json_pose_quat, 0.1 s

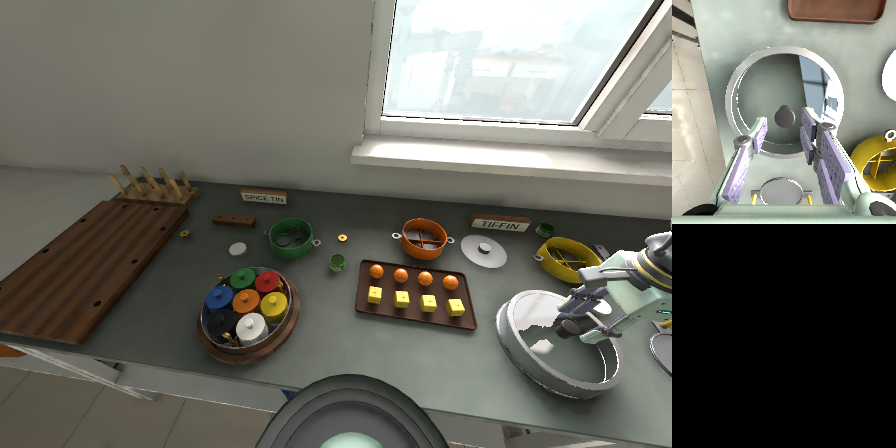R 498 -404 111, 0 0 -100, 100 1 0, 43. Base. Camera 237 12 552, 70 10 -70, 14 -99 0
{"arm": {"position": [0.498, -0.404, 0.111], "rotation": [0.001, -0.703, -0.711, -0.002], "gripper": 0.043}, "base": [0.000, 0.000, 0.000]}

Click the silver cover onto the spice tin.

{"arm": {"position": [0.499, -0.403, 0.100], "rotation": [0.000, -0.703, -0.711, -0.002]}}
